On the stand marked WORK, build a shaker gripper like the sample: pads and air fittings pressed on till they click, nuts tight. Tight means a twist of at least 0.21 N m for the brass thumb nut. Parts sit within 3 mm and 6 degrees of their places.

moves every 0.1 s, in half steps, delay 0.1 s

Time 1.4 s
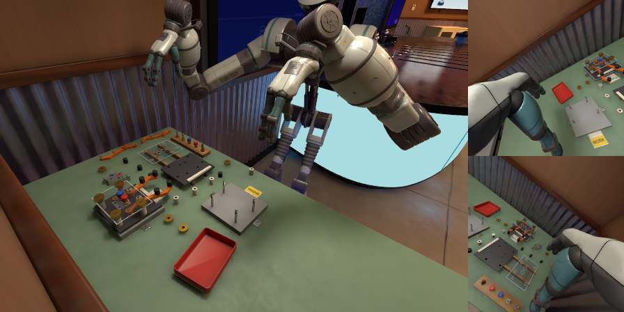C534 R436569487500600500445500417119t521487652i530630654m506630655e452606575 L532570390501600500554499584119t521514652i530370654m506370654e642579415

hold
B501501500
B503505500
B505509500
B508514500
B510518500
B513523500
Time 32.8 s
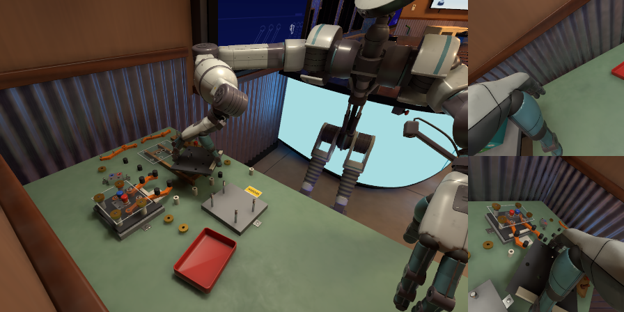C534 R472617419502600495402503521119t521478647i531638649m506639650e471557528 L578591305500600500555500584119t521514652i530370654m506370654e692588351

R554482455501452502500e499492485
R567502442500448502500e500498475
R573508437500448502500e500500467
R576514438500448502500e498504465
R577510436500448502500e498506465
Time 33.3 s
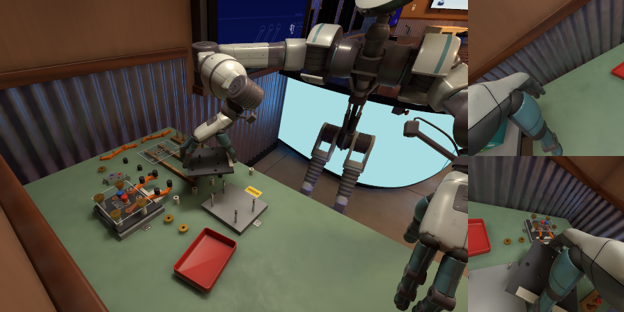C534 R487615406501600498403501476119t521478647i531638649m506638650e471556521 L578591305500600500555500584119t521514652i530370654m506370654e692588351

R576510438498448501500e503510462
R574514439498446500500e502504467
R564526447498448500500
R551534457498454500500
R530538476496466499500
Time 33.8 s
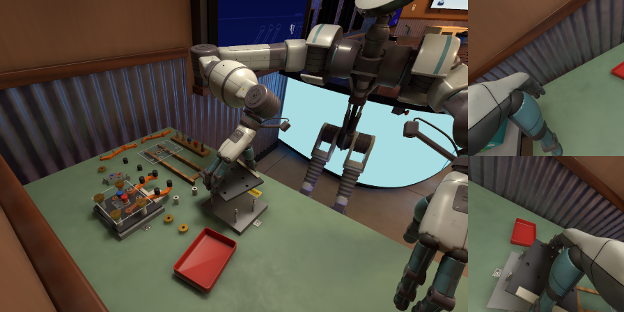C534 R506620390500600498426499433119t521478647i531638649m506638650e472559511 L578591305500600500555500584119t521514652i530370654m506370654e692588351

R510536494496478499500
R500524502498490500500
hold
hold
hold
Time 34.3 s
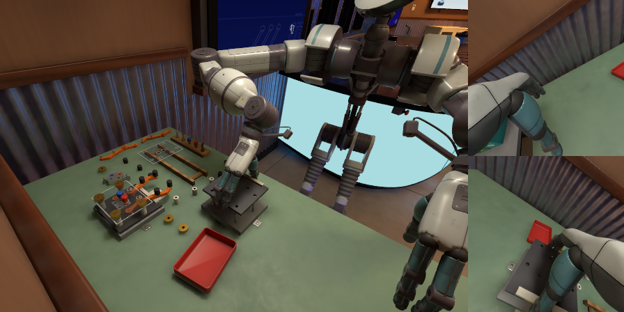C534 R509626388500600497436498423119t521478647i531638649m506638650e472561513 L578591306500600500555500584119t521514652i530370654m506370654e692588351

hold
hold
R500502502498500500500t499528506i499474507
R501504502
R502504500
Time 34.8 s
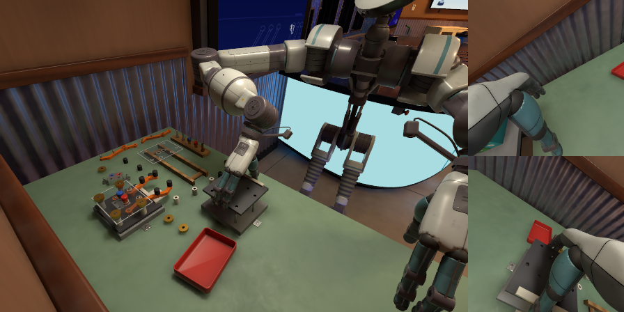C534 R509626388501600496436498423119t521478647i531638649m506638650e472561514 L578591305500600500555500584119t521514652i530370654m506370654e692588351

R500502500
R500504500
R500506500500500502500
R500506500
R500504500
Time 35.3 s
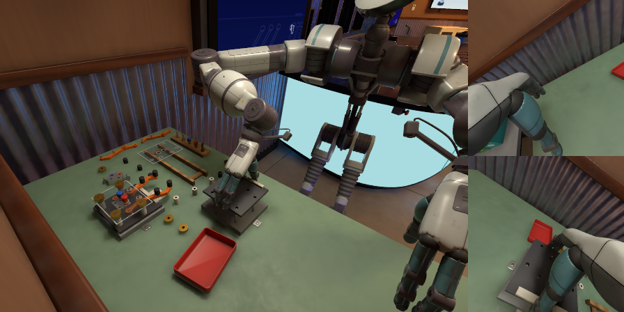C534 R509628388500600496436497423119t521478647i531638649m506638650e472562514 L578591305500600500555500584119t521514652i530370654m506370654e692588351

R500502500
hold
hold
hold
R500508500e500496498
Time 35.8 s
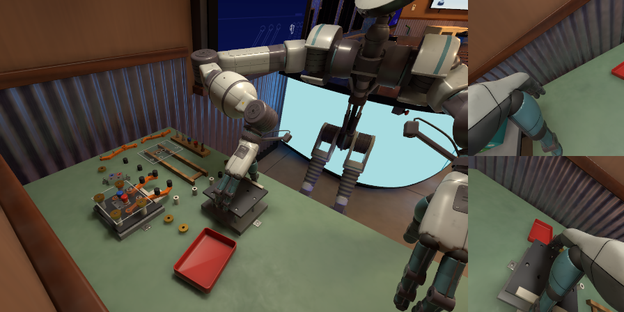C534 R509629388500600496436497423119t521478647i531638649m506638650e472563514 L578591305500600500555500584119t521514652i530370654m506370654e692588351

R500520500
R500532500
R502544500t500527506m500485502
R502540500
R502530500
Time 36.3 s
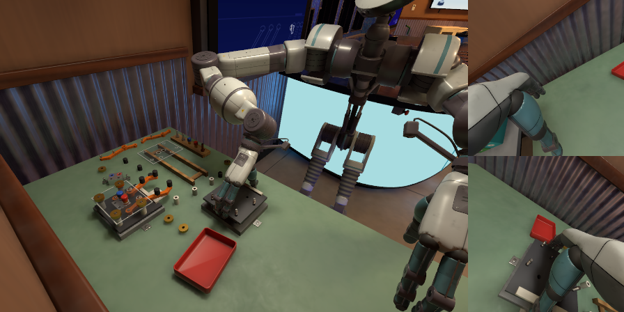C534 R509638388500600496436497423119t521478647i531638649m506638650e473566513 L578591305500600500555500584119t521514652i530370654m506370654e692588351

R502520500
R500512500
R500506500
R500506500
hold
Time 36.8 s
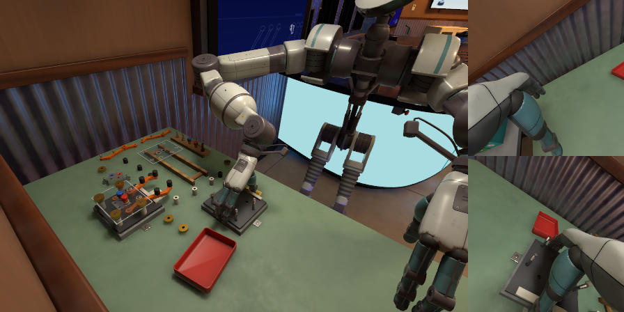C534 R509642388500600496436497423119t521478647i531638649m506638650e473568513 L578591305500600500555500584119t521514652i530370654m506370654e692588351

Re499494498
hold
hold
hold
R500502500t500513504i499487504m500493502
Rt499500500i500500501m500500501
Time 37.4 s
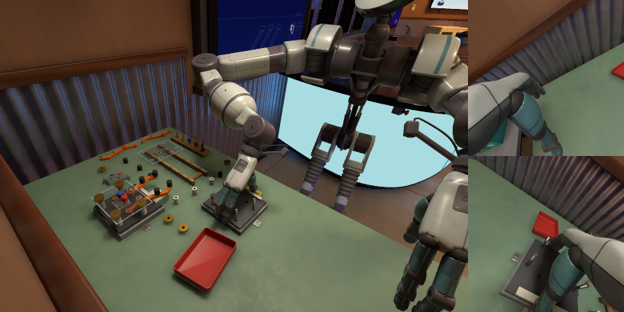C534 R509642388500600496436497423119t522478647i531638649m506638650e473568513 L578591305500600500555500584119t521514652i530370654m506370654e692588351

R500500500t500499500i500501500m500501500
Rt500499499i500500499m500500499
Rt499499499i500502498m500500498
R500498500t500499499i500505497
R500486500t506496497i500508494m500505496
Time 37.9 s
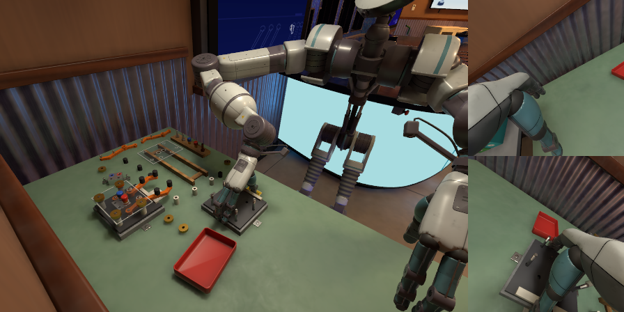C534 R509642388500600496436496423119t521475645i530639649m506640649e473568513 L578591305500600500555500584119t521514652i530370654m506370654e692588351

R500468500t500492494i500507491m500508494
R500444500t497489493i500511488m500510492
R500432500t497492494m500509493e495468503
R500440500t499493495i500506496e496468501
R500458500m500502498
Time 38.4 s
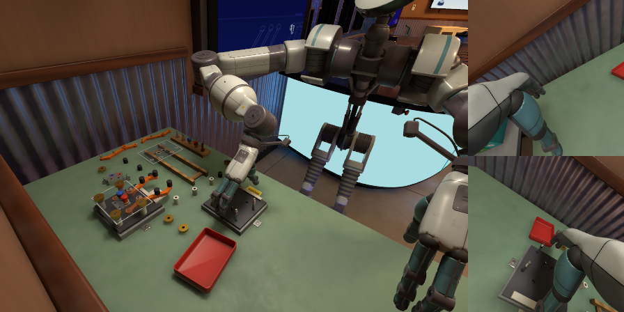C534 R509629388500600495436496423119t521463638i530652637m506652639e472562514 L578591305500600500555500584119t521514652i530370654m506370654e692588351

R500480500
hold
hold
Ri500499501
Rt500502503i500497504m500499502
Rt501509508i502492508m501494506
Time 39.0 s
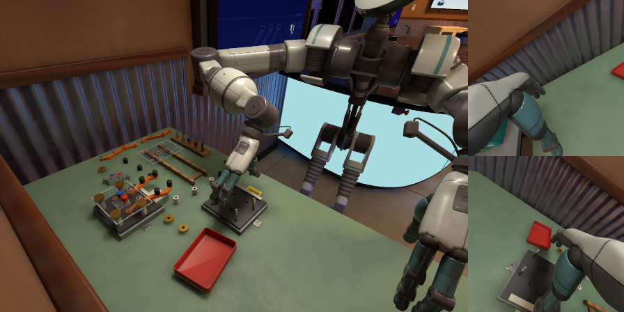C534 R509626388500600496436497423119t521462637i530653637m506653638e472561514 L578591305500600500555500584119t521514652i530370654m506370654e692588351

Rt501516511i503484513m502486511
Rt499520511i503480512m503486511
Rt501515508m502484510
hold
Rt500503501i500501500
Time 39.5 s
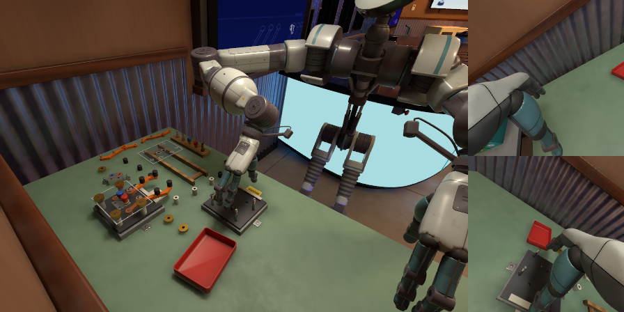C534 R509626388500600496436497423119t522485651i533627655m509634653e472561514 L578591305500600500555500584119t521514652i530370654m506370654e692588351

hold
R498498500t499506502i500501500m500498500
R489490502500498500500t499509501i500496500m500494500
R476482507500496500500t500512501i500492500m500491500
R444482518500488500500t500511500i500490500m500490500
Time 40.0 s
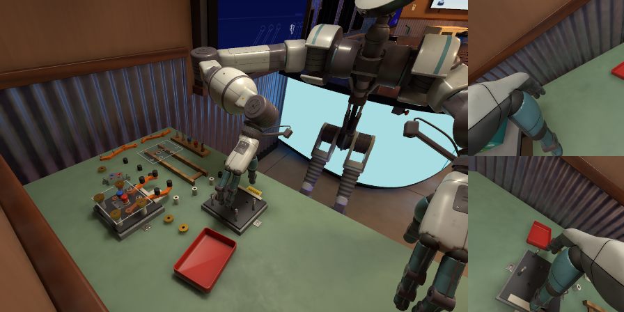C534 R507624389500600496437497423111t522494653i533624655m509627655e472560516 L578591305500600500555500584119t521514652i530370654m506370654e692588351

R414486525500478498500t500510500i500490500m500490500
R392492532500472498500t499510500i500490500m500489500e500476586
R383496534500468500500t500511500i500490500m500489500e503474581
R381498533500468500500t500511500i500490500m500489500
R381496533500470498500t500511500i500490500m500489500
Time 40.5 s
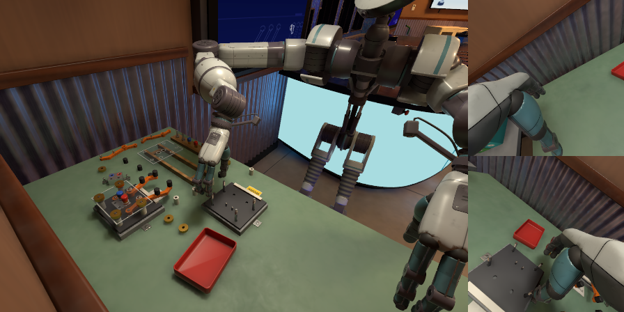C534 R485622395500600497454498411081t521509653i533609655m509611655e472555532 L578591306500600500555500584119t521514652i530370654m506370654e692588351

R383500534500472498500t500510500i500489500m500489500
R383498532498474500500t500502500i500496500m500494500
R381498533500474500500t500501500i500496500m500495500
R381496533500474500500t500502500i500497500m500496500e501496506
R383496532500476500500t500506499i500495499m500496499e499498496
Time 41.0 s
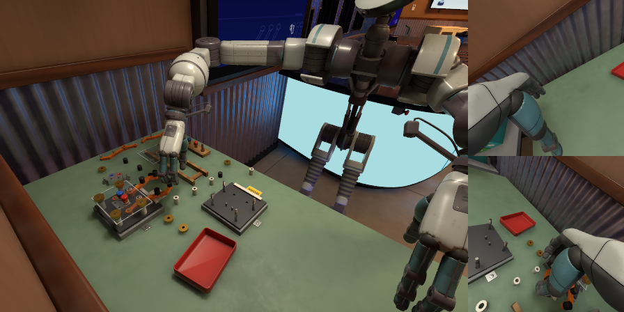C534 R450621405502600498481499402057t521519653i533596655m509597655e473554543 L578591305500600500555500584119t521514652i530370654m506370654e692588351

R383496532500476502500t500499500i500498500m500499500e497504485
R385500532500476502500t500501500i500499500m500499500e495510470
R383498532500476500500t500499500i500501500e495510460
R383498532502474500500
R386500530501472502500
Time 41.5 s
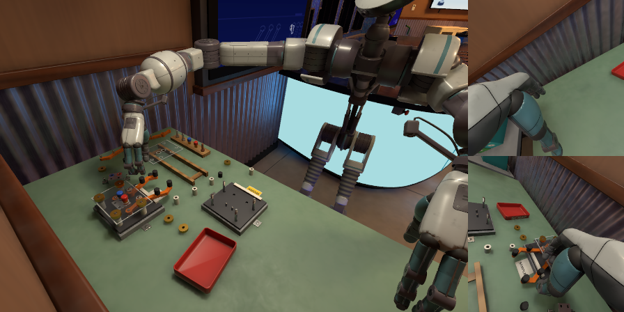C534 R419620415502600498504498400051t521522653i533593654m509594654e472557534 L578591305500600500555500584119t521514652i530370654m506370654e692588351

R397508525501474502500
R412522522501476502500
R434540517503478503500
R452556513503484503500
R474558506503490503500
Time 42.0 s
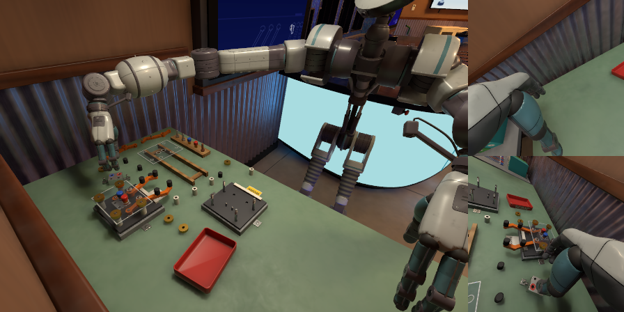C534 R396626421502600499526498403052t521522653i533594654m509594654e473563509 L578591305500600500555500584119t521514652i530370654m506370654e692588351

R489546502503494503500
R498524500503496503500
hold
hold
hold
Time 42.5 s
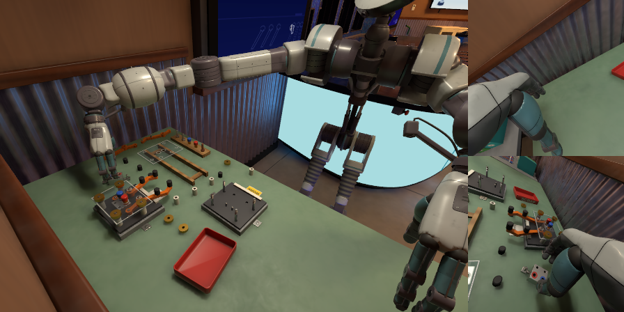C534 R393634422501600500530499405052t521522653i533594654m509594654e474566503 L578591305500600500555500584119t521514652i530370654m506370654e692588351

hold
R500510502
R497522503501500502500e502502499
R498534501e504508493
R498536500e507514487
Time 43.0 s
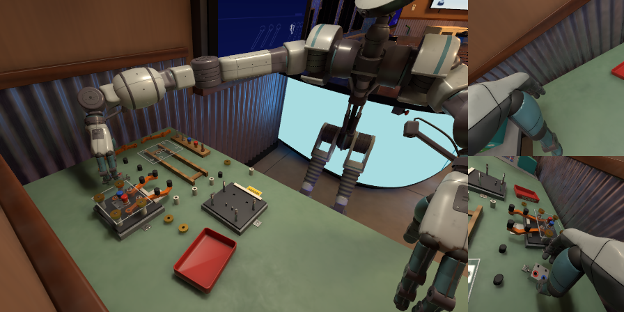C534 R393637422500600501530501405052t521522653i533594654m509594654e474567502 L578591305500600500555500584119t521514652i530370654m506370654e692588351

R500534500
R500520500
R500510500
hold
R500500500
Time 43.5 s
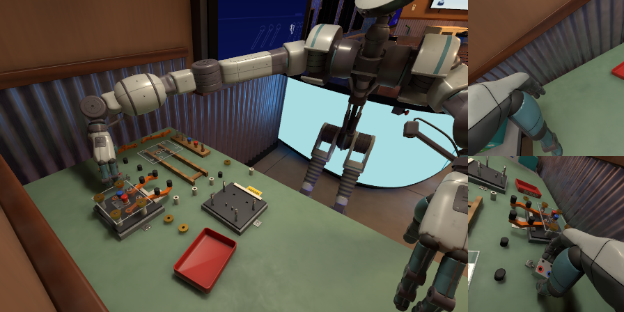C534 R393643422500600501530501405052t521522653i533594654m509594654e475569499 L578591305500600500555500584119t521514652i530370654m506370654e692588351

hold
hold
hold
Rt500503500i500497500m500497500
Rt500505500i500496500m500495500
Ri500496500m500495500
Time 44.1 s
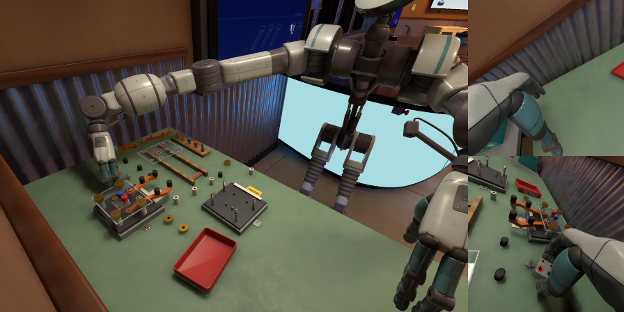C534 R393643422500600501530501405047t521524653i533591654m509591654e475569500 L578591305500600500555500584119t521514652i530370654m506370654e692588351

Rt500504500i500496500m500495500
Rt500503500i500496500m500495500
Rt500503500i500496500m500495500
Rt500504500i500496500m501500500
Rt500499500i500496500m500501500
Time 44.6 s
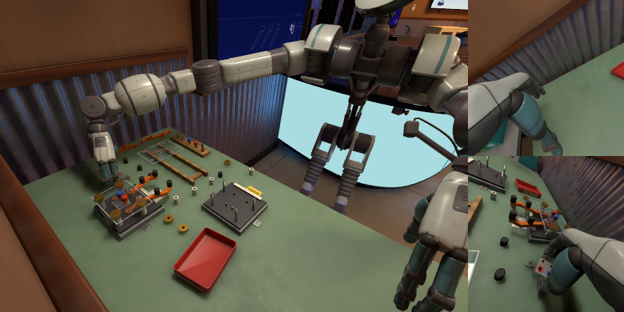C534 R393643422500600501530501405038t522528653i533586654m509586655e475569500 L578591305500600500555500584119t521514652i530370654m506370654e692588351

Rt500503500i500499500m500497499
Rt501512498i500495499m499492498
Rt502522495i499492498m499489497
Rt502524494i499490497m499489496
Rt502524494i499488497m500488496
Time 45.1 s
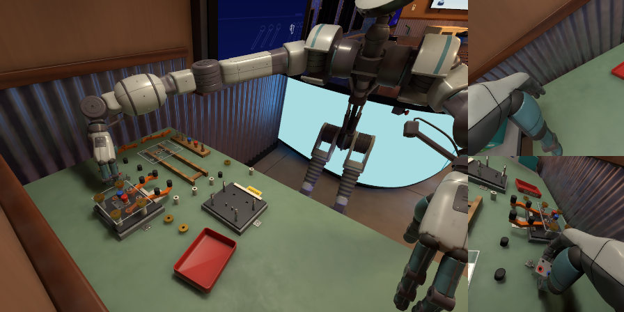C534 R393643422500600501530501405034t522530653i533585654m508584654e475569500 L578591305500600500555500584119t521514652i530370654m506370654e692588351

R500490500
R500474500500504500500t501523494
R502446499500508500500
R510412500500514500500
R529408492500520500500e486452595
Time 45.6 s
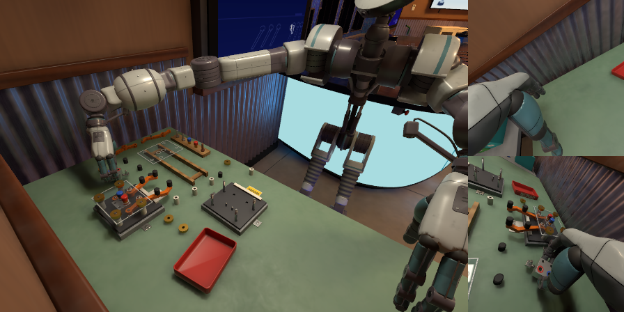C534 R393633422500600501524501403034t522529653i534584654m509584654e473564509 L578591305500600500555500584119t521514652i530370654m506370654e692588351

R555434486500522500500e491460601
R575462477498522500500e496472596
R593476471498522500500e501480591
R611488465499524498500e504482577
R620494463499524498500e506484563
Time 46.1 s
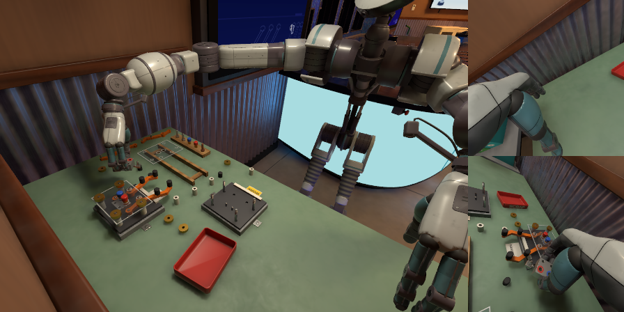C534 R414622415500600502503502400034t521529653i534584654m509584654e472556533 L578591305500600500555500584119t521514652i530370654m506370654e692588351

R622494463496524499500e505484548
R624500464498524500500e503488531
R622494461499524498500e503488521
R622498463499524498500e501494506
R620494461499524498500e499494496
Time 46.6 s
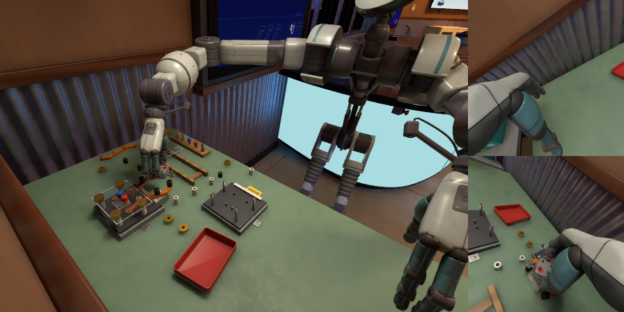C534 R444621406500600501482501402034t521529653i534584654m509584654e473553541 L578591305500600500555500584119t521514652i530370654m506370654e692588351

R622498461499526498500e497498479
R620498461498526500500e496500472
R620496463500526500500t503524494e495504460
R620496463500528498500e495506443
R618500462500532498500e495506427
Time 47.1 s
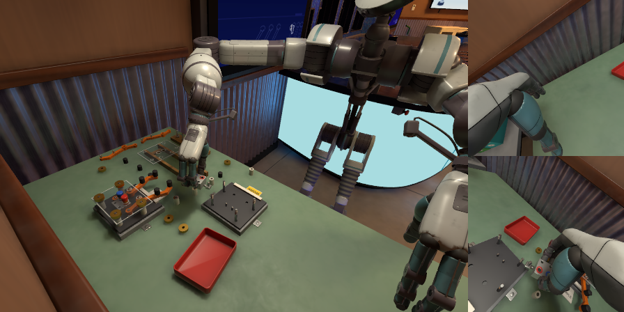C534 R477620396501600499459500409034t522529653i534584654m509584654e472553535 L578591305500600500555500584119t521514652i530370654m506370654e692588351

R614502463500534500500e497508417
R595520471500528500500e501516420
R569536477500520500500
R540548489502512500500
R515542495500508500500
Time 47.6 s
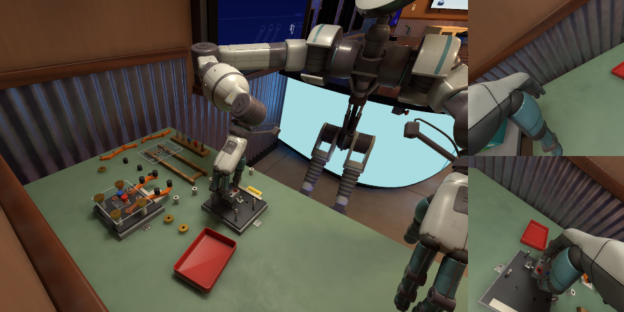C534 R502627387500600499437499422034t522529653i534584654m509584654e472558515 L578591305500600500555500584119t521514652i530370654m506370654e692588351

R502528500500504500500
hold
R500500500
hold
hold
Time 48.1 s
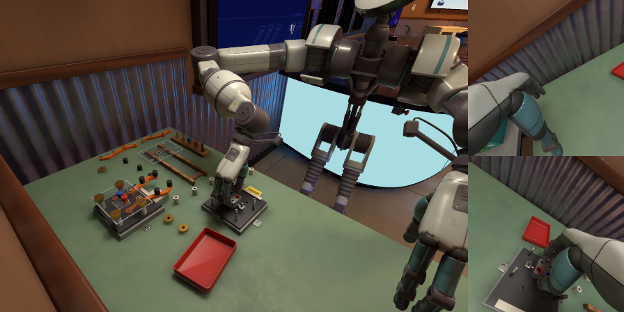C534 R502631387500600499436499423034t522529653i534584654m509584654e472560514 L578591305500600500555500584119t521514652i530370654m506370654e692588351

hold
R497498503497500497500
R497496505493498496500
R497498503
R500502500
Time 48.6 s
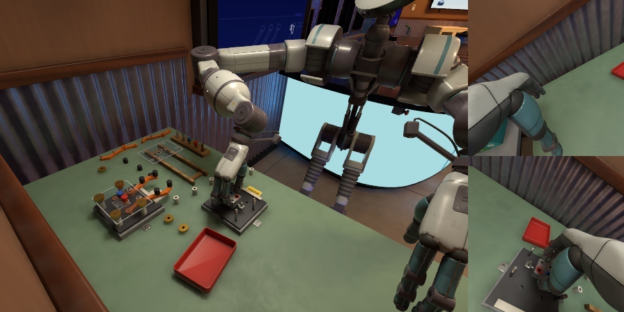C534 R502631388502600496437498423034t522529653i534584654m509584654e472560516 L578591305500600500555500584119t521514652i530370654m506370654e692588351

R500506498498500500500
R500508498
R500506500
R500506502
R500510502
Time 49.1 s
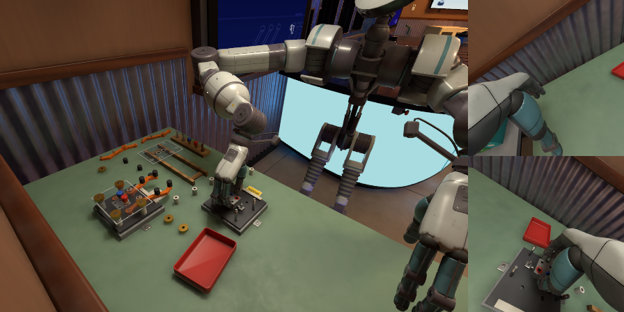C534 R502632387502600495437497423034t522529653i534584654m509584654e472561517 L578591305500600500555500584119t521514652i530370654m506370654e692588351

R500510500
R500508500
R500506500
R500504500
R500502500
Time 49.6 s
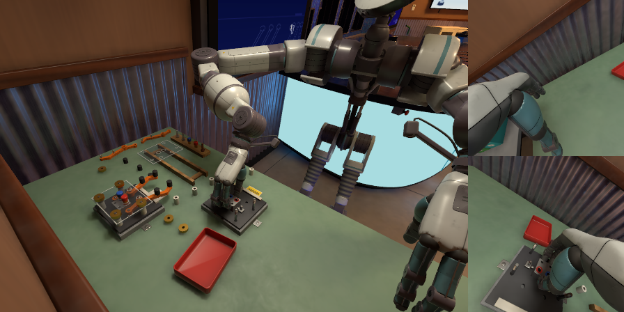C534 R502635388502600495437498423034t522529653i534584654m509584654e472562517 L578591305500600500555500584119t521514652i530370654m506370654e692588351

hold
R502500500
hold
R500500500
Rt502518496i499492498m499491498
Rt501506499i500497499m500497499
R500498500t500499500i500501500m500500499
Rm500501500
R500496500i500501500m500501500
R500486500t500499500i500501500m500501500e500488498
